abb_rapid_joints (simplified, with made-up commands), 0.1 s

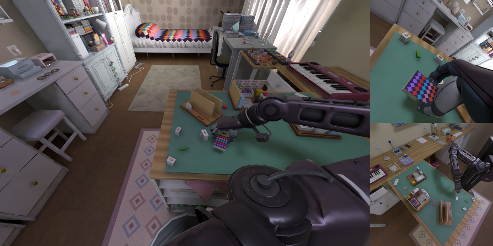R joints 64 128 -77 140 109 -38 -23, 249 -339 88, -1 1 -100, 89 46 0, 38, tips 13 13 105, 20 64 105, 5 64 105, -8 35 47, -18 35 43. Torso joints 534. Base. Head -38 46. Camera 112 -53 471, 55 -43 -72, -62 -79 0
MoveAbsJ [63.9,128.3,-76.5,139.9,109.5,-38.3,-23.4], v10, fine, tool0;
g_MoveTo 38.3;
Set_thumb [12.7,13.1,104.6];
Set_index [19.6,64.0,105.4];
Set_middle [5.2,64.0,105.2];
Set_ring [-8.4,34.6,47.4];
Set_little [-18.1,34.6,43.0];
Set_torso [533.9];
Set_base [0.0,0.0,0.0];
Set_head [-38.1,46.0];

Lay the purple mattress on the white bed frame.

MoveAbsJ [63.1,132.9,-78.1,139.0,107.6,-35.2,-18.3], v200, fine, tool0;
g_MoveTo 23.7;
Set_thumb [13.4,27.6,102.4];
Set_index [19.0,57.2,104.5];
Set_middle [4.7,57.7,104.1];
Set_ring [-8.5,34.7,47.3];
Set_little [-18.0,35.1,42.5];
Set_base [0.0,-0.1,0.0];
